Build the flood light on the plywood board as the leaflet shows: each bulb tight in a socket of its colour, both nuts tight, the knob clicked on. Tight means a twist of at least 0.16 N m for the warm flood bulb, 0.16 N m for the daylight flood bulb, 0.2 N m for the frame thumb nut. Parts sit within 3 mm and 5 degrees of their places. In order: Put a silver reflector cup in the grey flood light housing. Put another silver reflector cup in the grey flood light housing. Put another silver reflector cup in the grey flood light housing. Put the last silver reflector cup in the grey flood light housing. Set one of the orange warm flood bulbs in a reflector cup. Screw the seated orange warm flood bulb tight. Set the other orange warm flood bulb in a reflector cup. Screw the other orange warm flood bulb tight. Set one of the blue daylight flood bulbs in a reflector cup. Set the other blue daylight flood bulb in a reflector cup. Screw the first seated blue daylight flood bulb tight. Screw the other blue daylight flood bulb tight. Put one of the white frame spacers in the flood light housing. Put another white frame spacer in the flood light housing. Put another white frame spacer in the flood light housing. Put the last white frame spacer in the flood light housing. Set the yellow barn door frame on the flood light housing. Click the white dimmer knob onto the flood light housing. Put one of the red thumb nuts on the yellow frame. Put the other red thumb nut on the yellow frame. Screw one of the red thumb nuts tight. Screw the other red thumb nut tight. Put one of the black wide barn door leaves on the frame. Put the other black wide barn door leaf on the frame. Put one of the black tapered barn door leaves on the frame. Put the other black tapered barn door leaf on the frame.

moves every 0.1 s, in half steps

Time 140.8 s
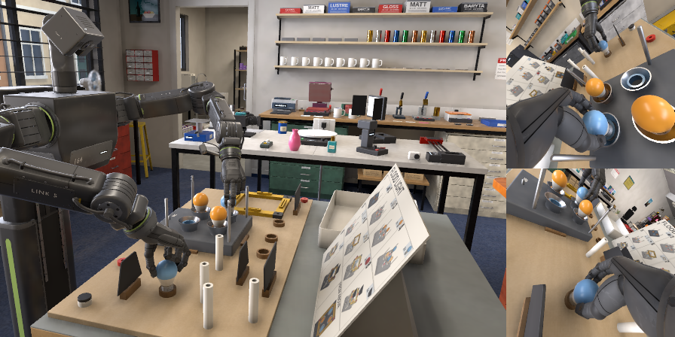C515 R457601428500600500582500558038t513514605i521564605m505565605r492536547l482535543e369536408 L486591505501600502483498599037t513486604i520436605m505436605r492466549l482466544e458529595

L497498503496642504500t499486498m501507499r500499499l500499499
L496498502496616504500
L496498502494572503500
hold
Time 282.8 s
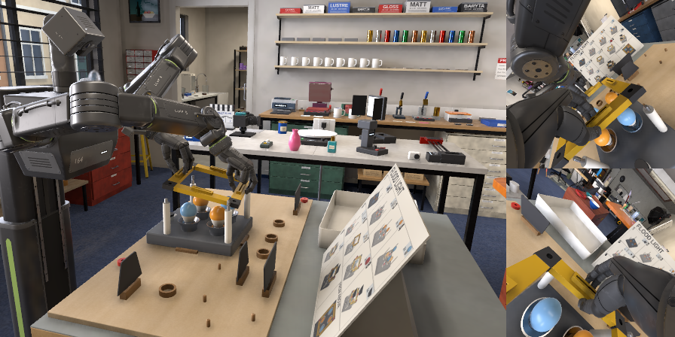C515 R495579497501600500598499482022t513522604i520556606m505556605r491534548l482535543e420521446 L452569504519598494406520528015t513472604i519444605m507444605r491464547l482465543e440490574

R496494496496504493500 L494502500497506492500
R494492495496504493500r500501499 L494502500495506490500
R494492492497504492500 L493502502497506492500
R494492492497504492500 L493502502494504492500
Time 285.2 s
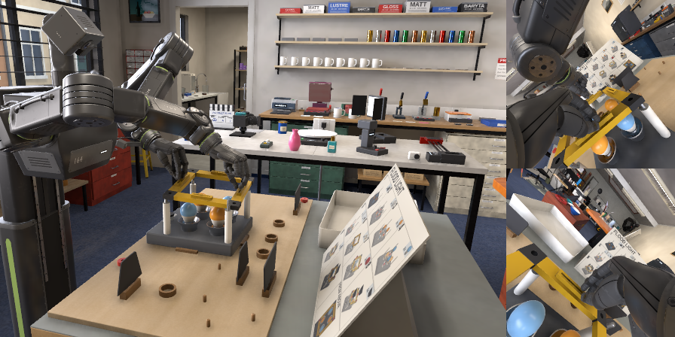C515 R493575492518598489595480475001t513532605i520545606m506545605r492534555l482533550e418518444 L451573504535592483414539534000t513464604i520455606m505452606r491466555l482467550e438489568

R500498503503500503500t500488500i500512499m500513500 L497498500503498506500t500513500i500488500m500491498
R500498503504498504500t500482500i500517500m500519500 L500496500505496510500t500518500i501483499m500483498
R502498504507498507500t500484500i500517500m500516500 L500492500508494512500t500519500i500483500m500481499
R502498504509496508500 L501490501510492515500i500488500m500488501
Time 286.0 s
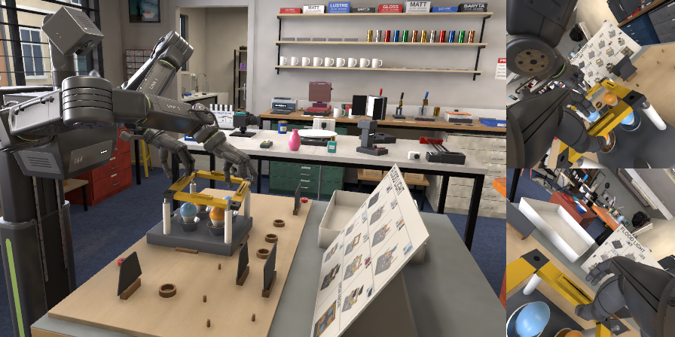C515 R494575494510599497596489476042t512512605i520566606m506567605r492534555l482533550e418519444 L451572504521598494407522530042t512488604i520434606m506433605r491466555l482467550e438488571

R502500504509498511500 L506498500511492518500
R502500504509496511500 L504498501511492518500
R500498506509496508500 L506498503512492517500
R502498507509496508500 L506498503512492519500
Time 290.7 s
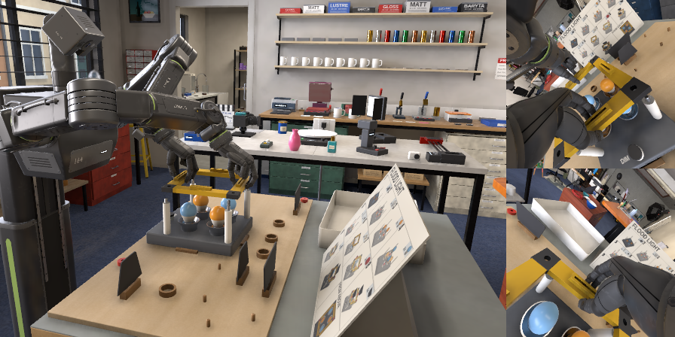C515 R495575497501600502598500479021t512522605i519555606m505556605r492536547l482535543e419520446 L453575505501600502402501521021t513479604i520445606m506445605r492465547l482465542e440491573

R492490488496506496500 L494496497497506497500
R491496483499508499500 L494500495499508499500
R492500482500508500500 L496502493500508500500
R492502485500506500500 L496502493500506500500
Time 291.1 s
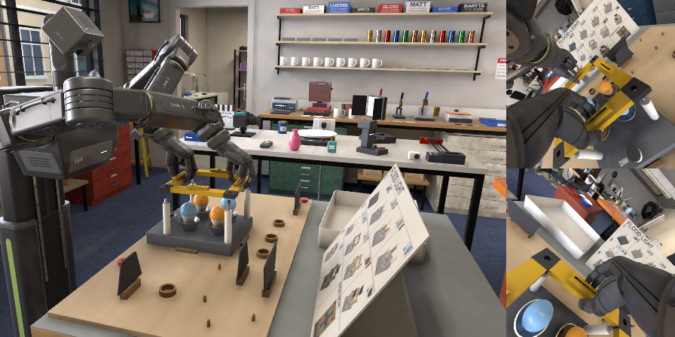C515 R494575494502600501597498476021t512522605i519555606m505556605r492536547l482535543e418519444 L453575505502600501403502525021t513479604i520445606m506445605r492465547l482465542e440491573

R494502489500506500500 L496500496500506500500e511512502
R496500493 Le516518507
R496498496
hold
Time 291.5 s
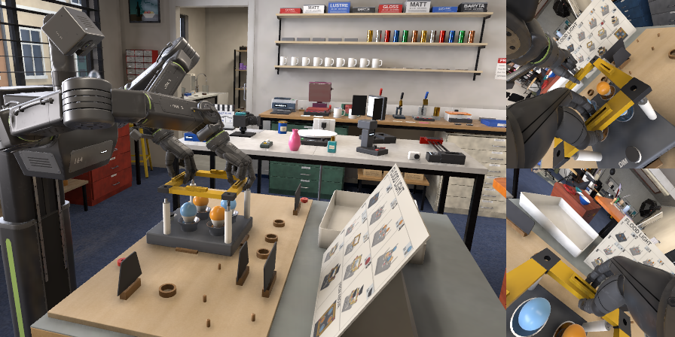C515 R494575492502600502596498473021t512522605i519555606m505556605r492536547l482535543e418519444 L453575504502600501404501527021t513479604i520445606m506445605r492465547l482465542e442493574

R497498500
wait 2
L499500501
R499500501 L499502501
R497506500 L499506501
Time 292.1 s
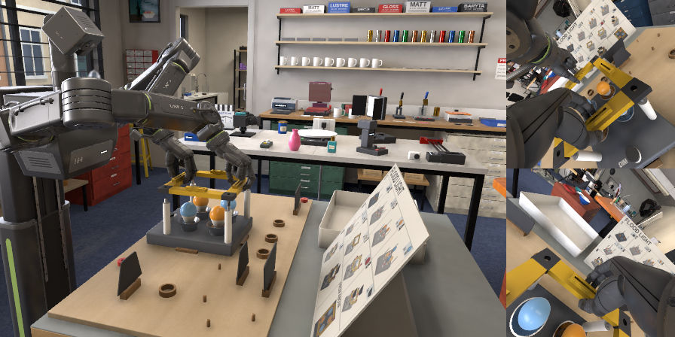C515 R494576492502600502596498473021t512522605i519555606m505556605r492536547l482535543e418519443 L453576504502600501404501527021t513479604i520445606m506445605r492465547l482465542e442493574

R497512500 L499512501
R497518500 L497518500
R499522501 L497522500
R499524501 L497524503
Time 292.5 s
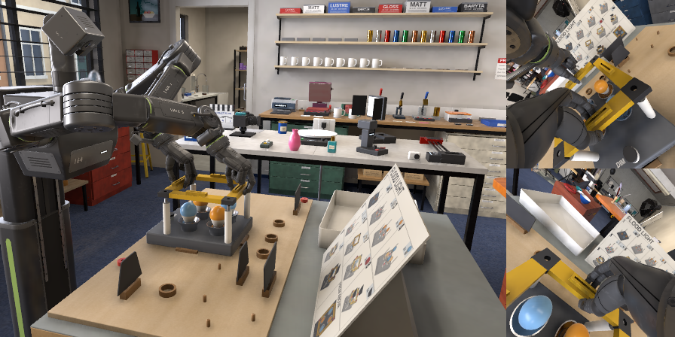C515 R494578492502600502596499473021t512522605i519555606m505556605r492536547l482535543e418521443 L453579504502600501404501527021t513479604i520445606m506445605r492465547l482465542e443494572

R499522501 L497524503
R496520502 L497520503
R496514502 L496516502
R497508500
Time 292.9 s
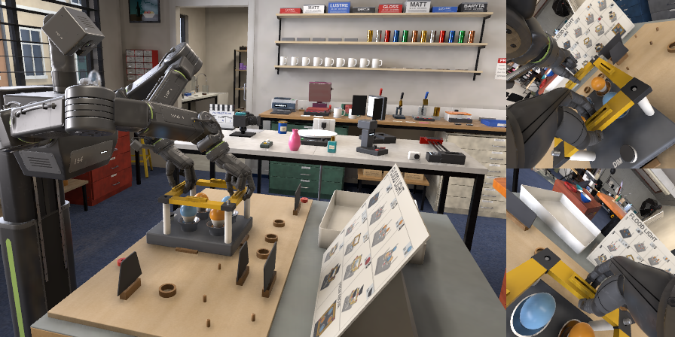C515 R494582492502600501596499473021t512522605i519555606m505556605r492536547l482535543e418523443 L453583504502600501404501527021t513479604i520445606m506445605r492465547l482465542e444497571

R499504501 L499504501
hold
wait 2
Rt501514496i499491497m500495498 Lt501487497i499508498m500506498r500499500
R499498501499498499500t500505499i500497499m500498499 L496500502501498499500t500496499i500503499m500502499r500499500
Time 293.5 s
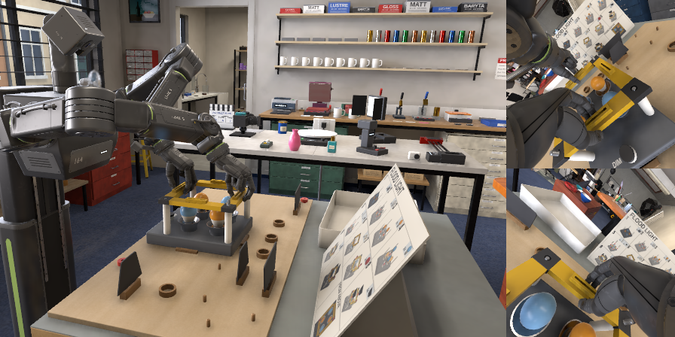C515 R494583492502600502596498473021t512522605i519555606m505556605r492536547l482535543e419523443 L453583504502600501404501527021t513479604i520445606m506445605r492464547l482465542e445497571

Rt500499500i500501500m500501500 Lt500501500i500499500m500499500r500501500
Rt500499500i500502500 Lt500501500i500498500m500499500r500501500
R497488500t500499500i500502500m500502500 Lt500502500i500498500m500498500
R496472502t500498500i500503500m500503500e496482502 Lt500502500i500498500m500498500
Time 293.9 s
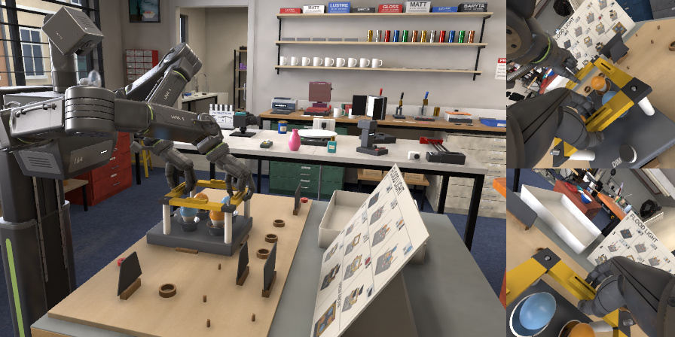C515 R494583492502600501596498474026t512519605i520557606m505557605r492536547l482535543e419523443 L453583504502600502404502526025t512480604i521443606m506443605r492465547l482465542e445497570

R496448502t500495500i500506500m500506500r500500501l500500501 L499498501t500506500i500493500m500494500r500500501l500500501
R490432499t501492499i500510499m500509500r500499504l501498502 L499498501t500508500i499491500m500491500r500502502l500501503
R464438483500490500500i500507499m500507500r500499503l500499504 Lt500506500r500501505l500502505
R431456466500476500500t501496500i500504500r500499506l500499503 Lr500501504l500501503
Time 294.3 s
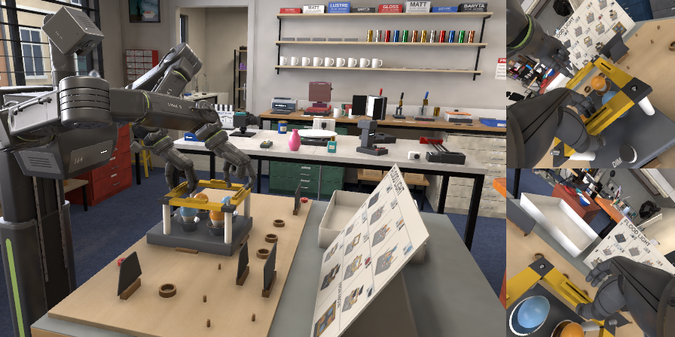C515 R493575492503600501597498474038t512514605i520564605m505564605r492535550l482534544e416518442 L453583504502600502404502526038t512486604i520436606m506436605r492466549l482466544e445497570

R402480450499464501500t500499500
R386496443500458503500l500500501e400504402 Lr500500502l501501502
R379506439500456503500l500500501e389512405 L497488500l501501503
R378510441500456503500r500500501l500500501e379520409 L499472501r500500502
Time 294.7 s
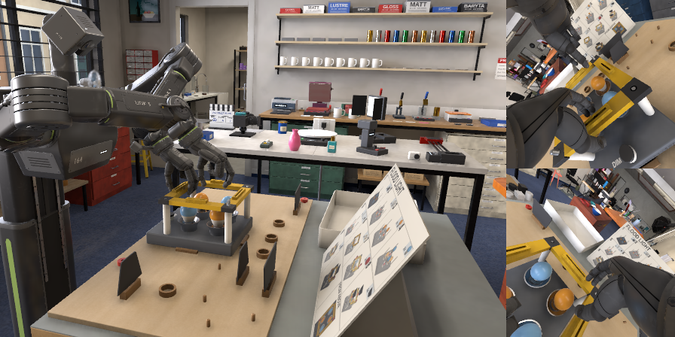C515 R476572482502600501600498496042t513512604i520567606m505566605r492534554l482533547e401518426 L453583504502600502404502526042t512488604i520433606m506433605r492466553l482467548e444497570

R378512441499454501500l500500501e373532417 L500448503499502499500r500500502
R376512442497454503500l500500501e366536427 L504432507l500500501
R376512442497454503500l501500502 L531438526499502501500
R376512442499454504500 L561458546r500500501
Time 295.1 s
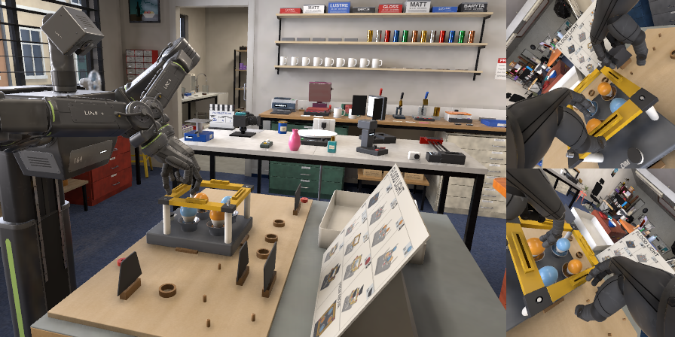C515 R456573471502600500597498522042t513512604i520567606m505566605r492534555l482533548e379524412 L454574505503600502404502527042t512488604i520433606m506433605r492466555l482467550e442492576

R379512442499454504500 L590484565
R381518443500456503500 L606502574
R389532446500458503500 L612510580
R399552453500462503500 L612514580500498500500e514532579
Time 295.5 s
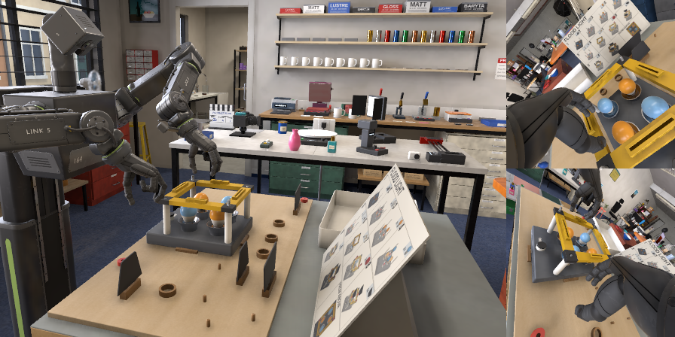C515 R436576461502600500589498546042t513512604i520567606m505566605r492534555l483533549e354534407 L470572516501600501404501528042t512488604i520433606m506433605r492466555l482467550e446496591

R424576464500470503500 L609514580e516544580
R448594476499480501500 L612514580e518554577
R471604490 L612514580e520566576
R486604498 L613516581e515566569
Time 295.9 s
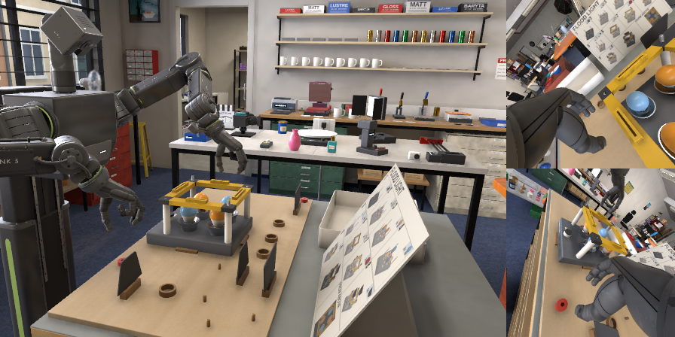C515 R426590456501600500582499557042t513512604i520567606m505566605r492534555l483533549e342541408 L488575528501600501404501527042t512488604i520433606m506433605r492466555l482467550e448504604

R494592500 L613516581499498499500
R496572502 L612514580
R496546502 L610512578
R496524502 L610512578500500500500
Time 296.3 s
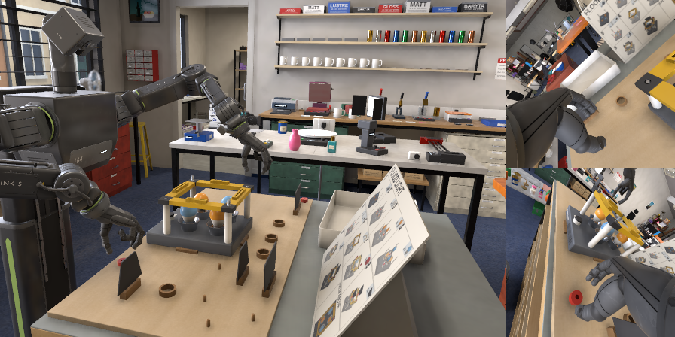C515 R426604456500600500582500558042t513512604i520567606m505566605r492534555l483533549e343542408 L507577542501600501404501527042t512488604i520433606m506433605r492466555l482467550e449513613

R499510501 L610512578
L610512578e511532500
R499500501 L610514578499498499500
L610514578
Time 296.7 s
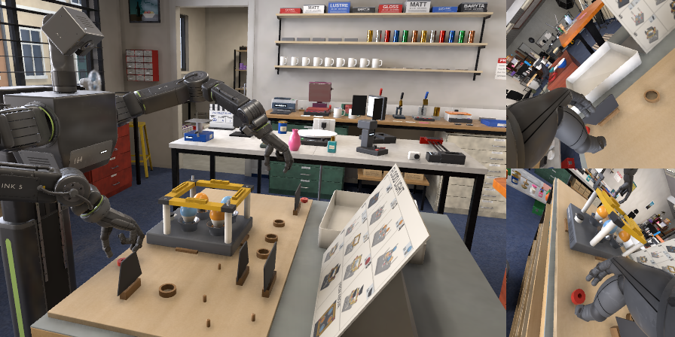C515 R426605456501600500582500558042t513512604i520567606m505566605r492534555l483533549e344542408 L526580555500600501404500527042t512488604i520433606m506433605r492466555l482467550e451519614

L610518575
L606524571
L593544562
L577566552
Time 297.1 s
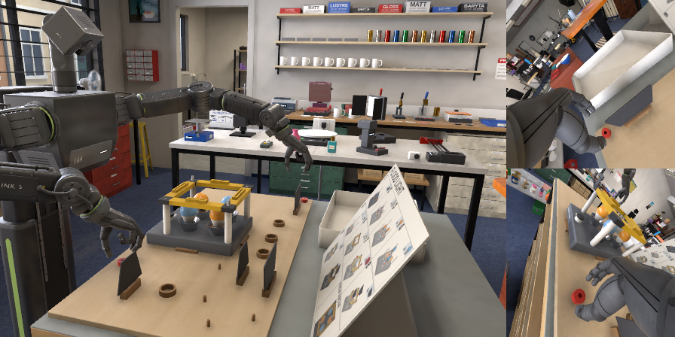C515 R426605456501600500582500558042t513512604i520567606m505566605r492534555l483533549e344542408 L543584568499600500403499526042t512488604i520433606m506433605r492466555l482467550e455529609

L552588535
L529598519
L510590507
L501572501499498499500
